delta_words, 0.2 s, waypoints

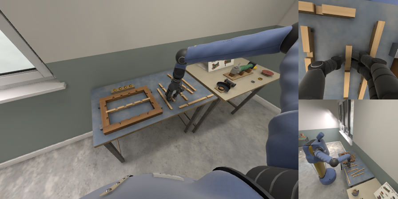R 194 622 592, -3 100 0, -90 -3 -44, 9, tips 0 -17 176, 15 15 178, -15 15 177. Base. Head -5 47. Camera 645, 0 74 68, 100 0 0

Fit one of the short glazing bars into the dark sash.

R up 20 near 1 tipaway 0 close 9t500528485i500477490m500479490
